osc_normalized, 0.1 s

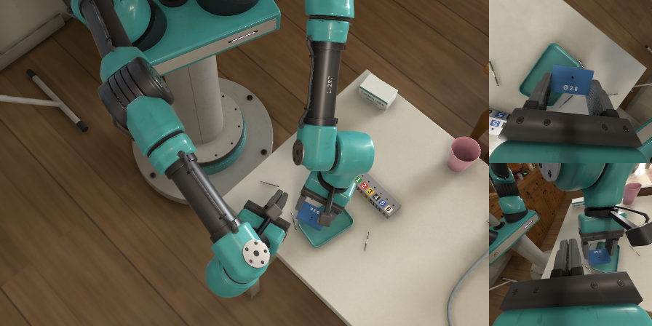R 707 -46 167, -55 80 -25, 83 56 -4, 1. L 720 38 57, 11 -37 -92, -79 -60 14, 60. Camera 1121 -281 1350, -40 16 -90, 42 91 -3

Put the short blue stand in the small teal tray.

[0.010, 0.024, 0.011, 0.020, 0.005, -0.020, 1.00, -0.018, 0.026, 0.103, -0.031, -0.062, 0.056, -0.06]
